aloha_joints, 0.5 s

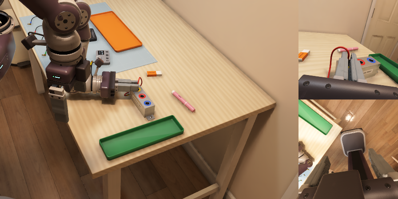R joints -38 19 17 107 0 37 38, 349 38 1123, 0 0 -100, 0 -100 0, 94. L joints 54 92 43 58 -40 -99 171, 408 424 864, 97 25 -2, 25 -97 0, 9. Torso joints 861. Camera 611 -465 1653, -12 72 -68, 97 22 7
[0.937, 1.603, 0.745, 1.018, -0.695, -1.721, 2.993, 0.09, -0.666, 0.339, 0.289, 1.863, 0.000, 0.651, 0.667, 1.00, 0.861]

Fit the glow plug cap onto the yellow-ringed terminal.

[0.938, 1.600, 0.746, 1.021, -0.696, -1.719, 2.994, 0.21, -0.666, 0.340, 0.291, 1.864, 0.000, 0.649, 0.666, 1.00, 0.861]
